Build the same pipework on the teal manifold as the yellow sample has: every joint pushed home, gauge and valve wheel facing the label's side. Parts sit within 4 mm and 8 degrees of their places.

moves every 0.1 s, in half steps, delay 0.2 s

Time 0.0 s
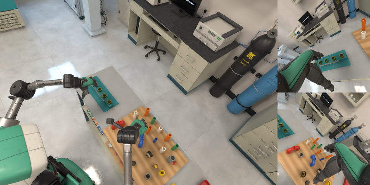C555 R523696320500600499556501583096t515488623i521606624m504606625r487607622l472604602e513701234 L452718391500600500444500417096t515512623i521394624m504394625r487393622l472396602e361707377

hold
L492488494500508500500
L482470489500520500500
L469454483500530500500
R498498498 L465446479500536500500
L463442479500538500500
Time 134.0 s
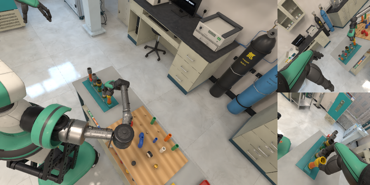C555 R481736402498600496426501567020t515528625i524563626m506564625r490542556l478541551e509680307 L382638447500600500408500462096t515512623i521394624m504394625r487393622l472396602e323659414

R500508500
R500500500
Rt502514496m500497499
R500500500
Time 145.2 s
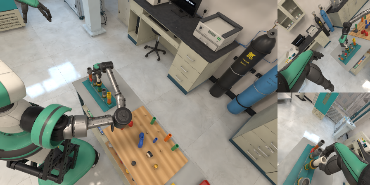C555 R459723429498600500444499583017t515530624i523562625m506562625r490542556l478542551e506687333 L382638447500600500408500462096t515512623i521394624m504394625r487393622l472396602e323659414

R500510500
R500510500
R500512500
R500512500
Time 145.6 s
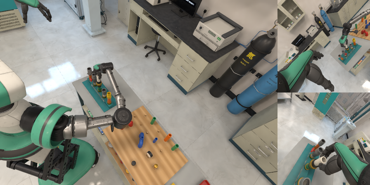C555 R459725429498600500444499583017t515530624i523562625m506562625r490542556l478542551e506688333 L382638447500600500408500462096t515512623i521394624m504394625r487393622l472396602e323659414

R500510500
R500508498
R500500500
hold
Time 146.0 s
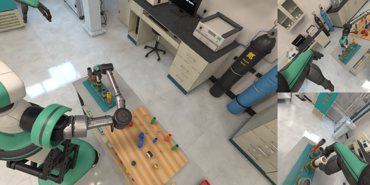C555 R459726429498600500444499583017t515530624i523562625m506562625r490542556l478542551e506688333 L382638447500600500408500462096t515512623i521394624m504394625r487393622l472396602e323659414

hold
R500500500
hold
hold
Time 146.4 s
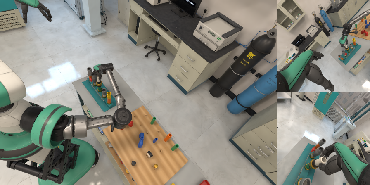C555 R459726429498600500444499583017t515530624i523562625m506562625r490542556l478542551e506688333 L382638447500600500408500462096t515512623i521394624m504394625r487393622l472396602e323659414

R500500498t500509498i500496499m500496499
R500498500t500503500i500499500m500499500
R500498500t500499500i500501500m500501500
Rt500499500
Rt500498500i500502500m500502500
R500496500t500498500i500503500m500502500
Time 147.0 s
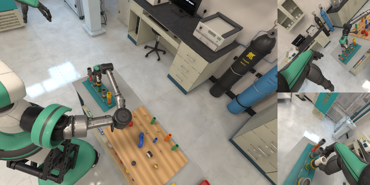C555 R459726429498600500444499583021t515528624i524564625m506563625r490542556l478542551e506688333 L382638447500600500408500462096t515512623i521394624m504394625r487393622l472396602e323659414

R500482500t500494500i500506500m500507500r500499501l500499501
R500464498t500495500i500506500m500507500r501497503
R504442494500502500500t500497500r500499506l501498505
R516430488r500499505l501499504
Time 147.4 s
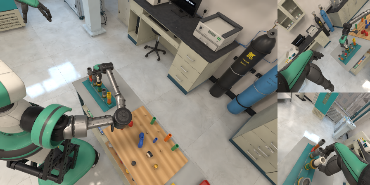C555 R459723429498600500444499583031t515523624i524569625m506569625r490541557l478541552e506687333 L382638447500600500408500462096t515512623i521394624m504394625r487393622l472396602e323659414

R543432471500508498500t500498500i500502500m500502500l501498504
R568446450500514500500r500500502l500499504
R588470435500520500500r500500502l500500504
R596494429498522500500r500500502
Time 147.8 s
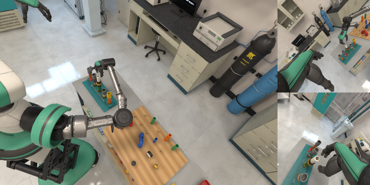C555 R467710424498600500449499586036t515521624i524572625m506572625r490540562l479539557e508683327 L382638447500600500408500462096t515512623i521394624m504394625r487393622l472396602e323659414

R598508429498522500500r500500502
R598514431500524500500r500500502
R598518433500526500500
R596520433498526500500
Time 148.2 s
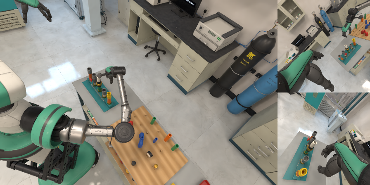C555 R486710410498600500463499593037t515521624i524573625m506573625r490540565l478539560e509678306 L383638447500600500408500462096t515512623i521394624m504394625r487393622l472396602e323659414

R596522431498526500500
R596522431500526498500e478478429
R596524431500528498500e476484437
R596524433500528500500e474482441
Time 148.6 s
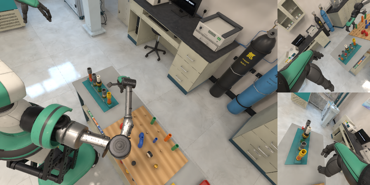C555 R506715396499600500481500598037t515521624i524573625m506573625r490540566l478539560e505672289 L382638447500600500408500462096t515512623i521394624m504394625r487393622l472396602e323659414

R596526433498528500500e477480453
R596524433498528500500
R596524433500528498500
R596526431500528498500
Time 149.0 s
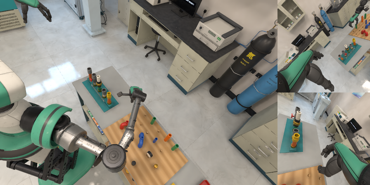C555 R525720382499600500501500600037t515521624i524573625m506573625r490540566l478539560e500669279 L382638447500600500408500462096t515512623i521394624m504394625r487393622l472396602e323659414

R596526431500528498500
R596526431500528500500
R596526433500528500500
R596526433498528498500
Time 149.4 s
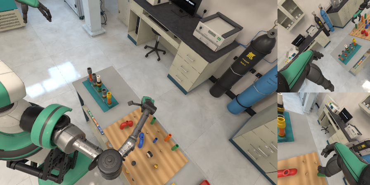C555 R548726367499600501523500597037t515521624i524573625m506573625r490540566l478539560e497667274 L382638447500600500408500462096t515512623i521394624m504394625r487393622l472396602e323659414

R594526433498526498500
R594528431498526498500
R596526433500524498500
R596526433500522498500
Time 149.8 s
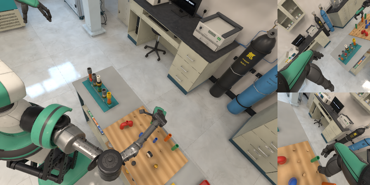C555 R565731355499600500539500592037t515521624i524573625m506573625r490540566l478539560e498668275 L382638447500600500408500462096t515512623i521394624m504394625r487393622l472396602e323659414

R590526437500522500500
R584526439498520500500
R572522450498516498500
R559516460500512498500
